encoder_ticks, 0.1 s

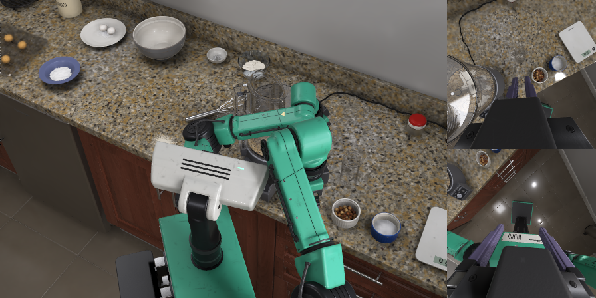R joints 143 13 -73 85 146 -114 94, 271 28 572, 0 0 -100, 0 -100 0, 80. L joints 27 74 -11 108 68 -90 43, 498 437 296, 39 9 -92, 38 -92 8, 14. Torso joints 945. Camera -26 -650 1611, 13 65 -75, 97 -24 -4
3680,2196,1222,3018,3704,746,3117,80,2353,2889,1919,3279,2816,1028,2538,14,945

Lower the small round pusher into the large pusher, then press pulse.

3680,2197,1222,3018,3704,746,3117,80,2451,2803,1814,3197,2727,1034,2514,14,945
